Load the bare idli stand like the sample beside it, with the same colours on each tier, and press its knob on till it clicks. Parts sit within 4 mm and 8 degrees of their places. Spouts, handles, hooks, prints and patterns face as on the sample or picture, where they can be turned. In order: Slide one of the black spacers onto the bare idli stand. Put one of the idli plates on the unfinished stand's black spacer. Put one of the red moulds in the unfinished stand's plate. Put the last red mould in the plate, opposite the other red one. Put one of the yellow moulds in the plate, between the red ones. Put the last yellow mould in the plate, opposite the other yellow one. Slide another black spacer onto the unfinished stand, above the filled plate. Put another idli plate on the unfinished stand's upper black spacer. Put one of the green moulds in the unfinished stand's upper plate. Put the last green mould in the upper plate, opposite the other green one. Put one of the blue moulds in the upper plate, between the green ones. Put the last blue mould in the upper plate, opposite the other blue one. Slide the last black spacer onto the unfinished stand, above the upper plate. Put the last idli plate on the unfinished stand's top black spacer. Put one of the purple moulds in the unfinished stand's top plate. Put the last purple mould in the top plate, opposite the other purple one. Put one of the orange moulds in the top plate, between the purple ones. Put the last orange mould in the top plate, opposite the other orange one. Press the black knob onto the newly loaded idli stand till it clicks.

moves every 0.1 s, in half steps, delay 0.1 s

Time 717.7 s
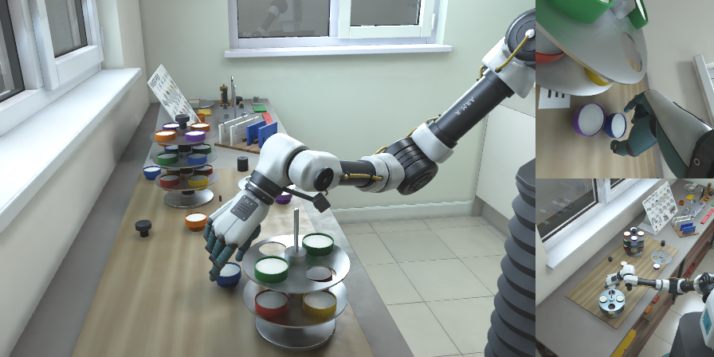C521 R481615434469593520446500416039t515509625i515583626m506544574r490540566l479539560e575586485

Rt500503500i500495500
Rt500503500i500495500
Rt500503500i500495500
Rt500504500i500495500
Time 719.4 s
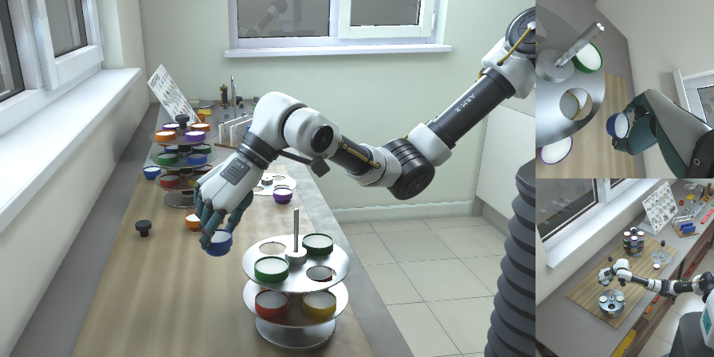C521 R479591421469593521444500417029t515515625i516574626m506544565r490541558l479541553e568582469

R544426405500506500500
R560440404500506500500
R574452407m500501499r499502499
R586466420500504500500
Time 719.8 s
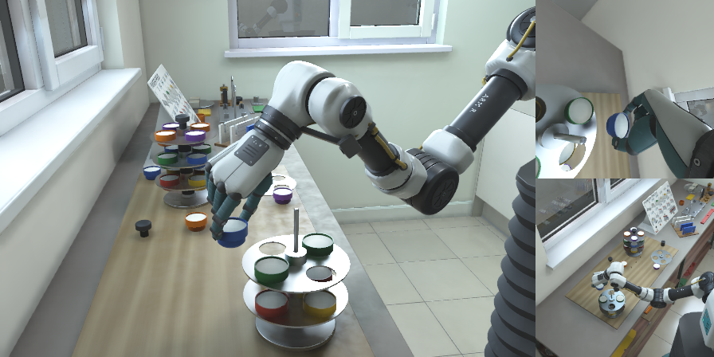C521 R488578402470593523440500420029t515515625i516574626m506544563r490541556l478541551e570578445

R592478439
R599494467500502500500
R600510492
R589526514
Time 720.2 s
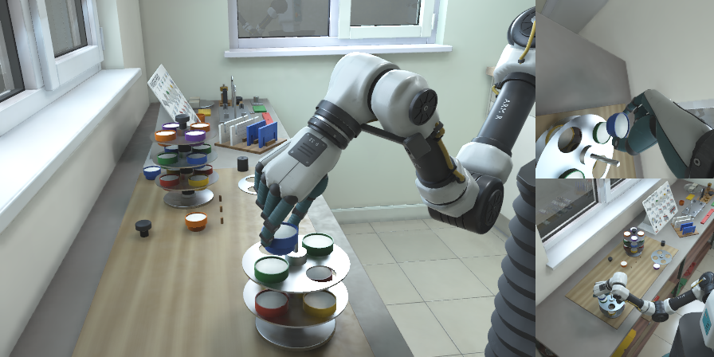C521 R507575391470592523439500421030t515515625i516574626m506545562r490543556l478542551e583580429

R571538525
R546542524
R525538517
R511522508
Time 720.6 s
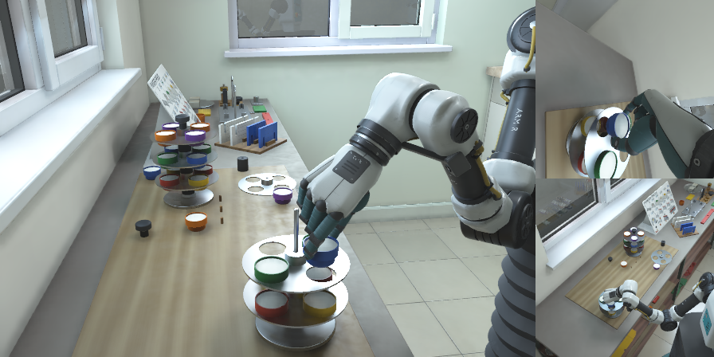C521 R519583395470592523439500421030t515515625i516574626m506545562r490543556l478542551e597589430

hold
hold
hold
R500506498500500498500
R498516498499500496500
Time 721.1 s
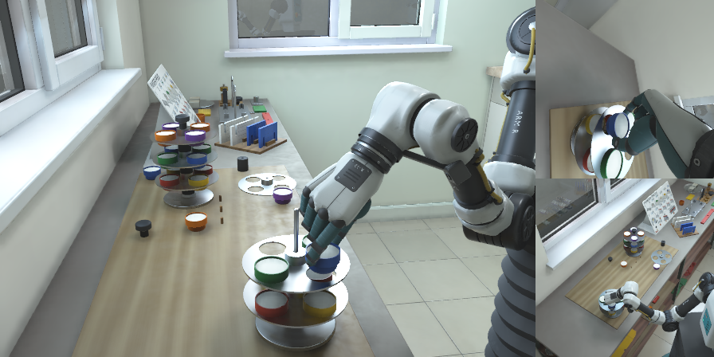C521 R520585396470593523439500421030t515515625i516574626m506545562r490543556l478542551e599590432

R500520498
R502518500
R502512500
R502508500
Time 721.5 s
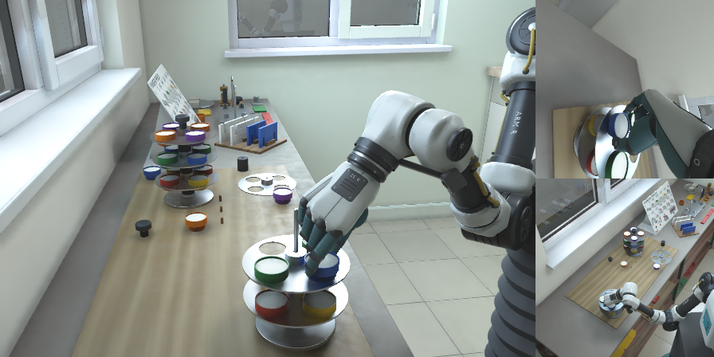C521 R519589396472593523439501421030t515515625i516574626m506545562r490543556l478542551e599592433

hold
hold
hold
Rt501512499i501489498
R504496499500500502500t500504500i500496500
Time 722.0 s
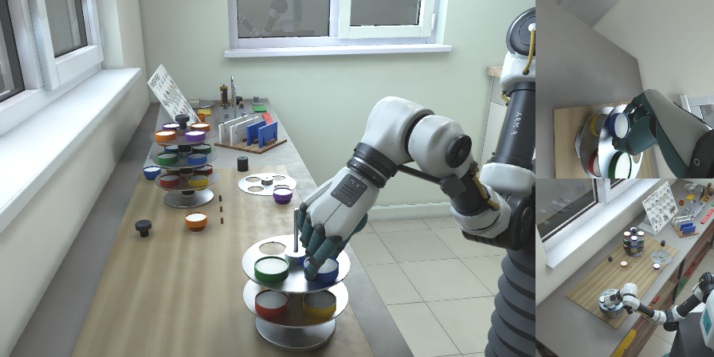C521 R519590396472593523439501421030t515515625i516574626m506545562r490543556l478542551e600592434

Rt500499500i500501500
Rt500497500i500503500
R502494500t500495500i500505500
R502488500t500488499i500515499m500499505r500498504l500499501
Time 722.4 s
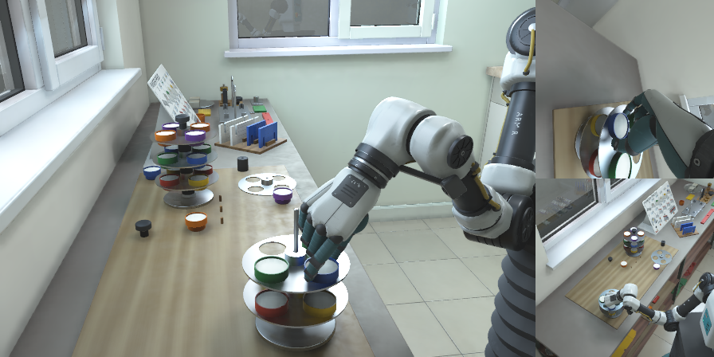C521 R519590396471593522439500421034t515512625i515577626m506545562r490543556l478542551e601592434

R500474500t500492500i500512500m500499506r500499504l501498505
R498458502498502500500t500496500m500500507r500500505l500499504
R486442509496506497500m500500506r500499505l500499503
R471434521495510495500t500501500m500500505r500500503l500500502
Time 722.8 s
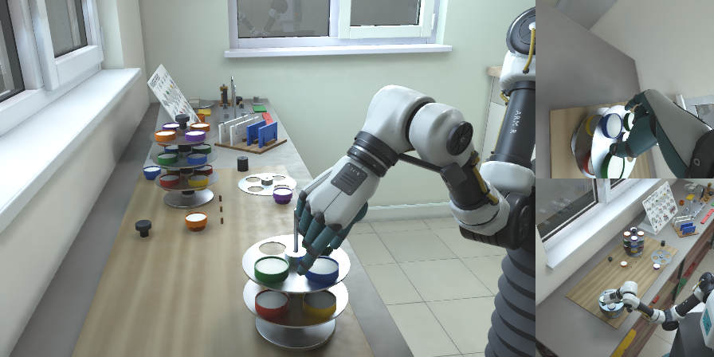C521 R519585396472593522438500421049t515503625i515590626m506544570r490542561l478540555e598591433

R454440537494516491500r500500502
R439454551490522490500m500500502r500500502l501500502
R429480557488526489500r500499503
R430500553488528489500r500500502l500500502
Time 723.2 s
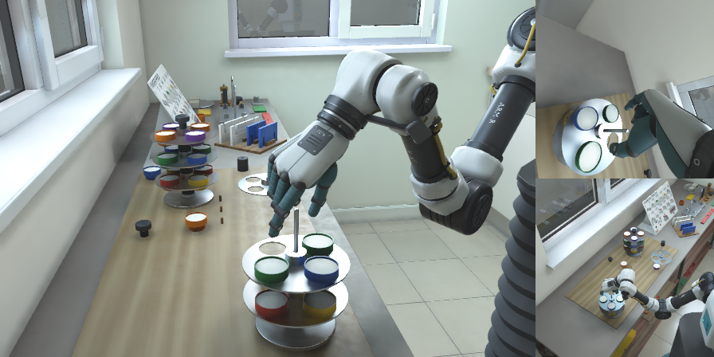C521 R508575404480596520429500430048t515504625i515590626m506544574r490541564l478539558e582585438

R440512543490524490500r500500501
R455512530491518494500l500500501
R476506516
hold
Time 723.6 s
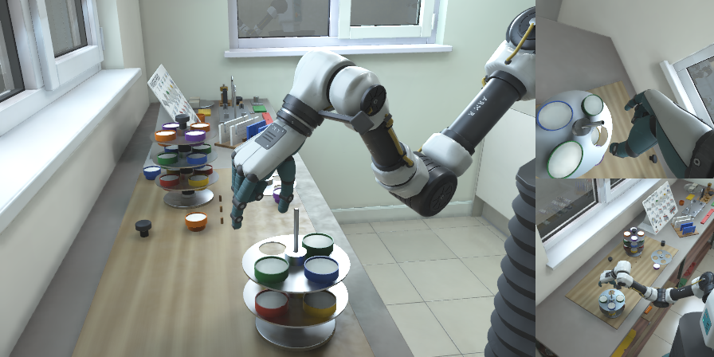C521 R497578412489598516419500441048t515504625i515590626m506544574r490541566l478539559e571582450

R502496498
R502496498500500500500
hold
hold
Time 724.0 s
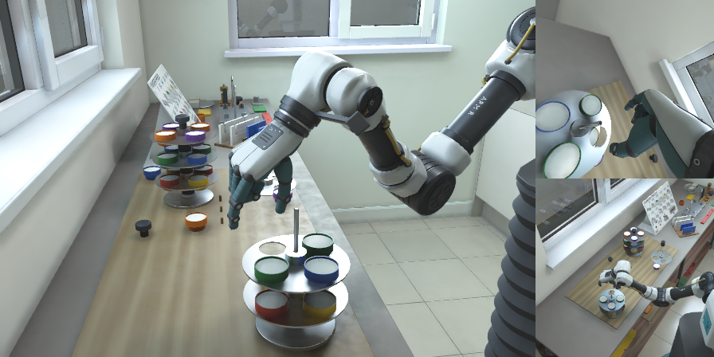C521 R496578412489598515419500441048t515504625i515590626m506544574r490541566l478539559e571582451

R504496501 B500499500
B498495500
B497488500
B495482500
